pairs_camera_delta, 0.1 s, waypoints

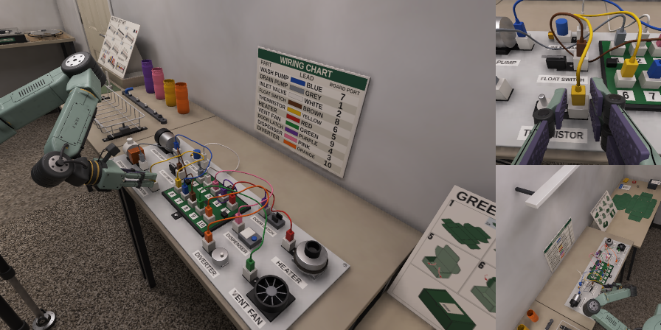R -305 36 859, 60 10 79, 69 43 -58, 26. Base. Camera 1450, 3 -82 -57

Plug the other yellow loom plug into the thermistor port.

position x=-19 y=-4 z=-25 rotation rx=+0.1 ry=+0.0 rz=+0.1 grip=-1 | base forward=+0 left=+0 turn_left=+0.0
